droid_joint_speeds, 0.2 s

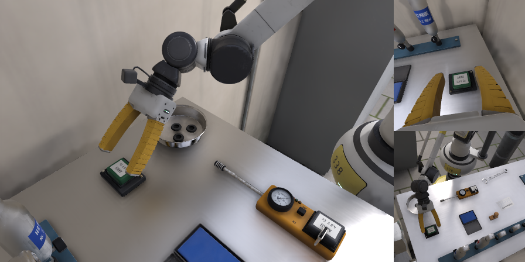R joints 7 40 138 41 62 118, 735 71 62, 52 52 -67, 71 -71 0, 76. Torso joints 109. Camera 591 448 492, -4 -73 -68, -100 4 2

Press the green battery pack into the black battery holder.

[0.13, -0.39, -0.25, 0.05, 0.08, -0.11, 0.32, 0.000]
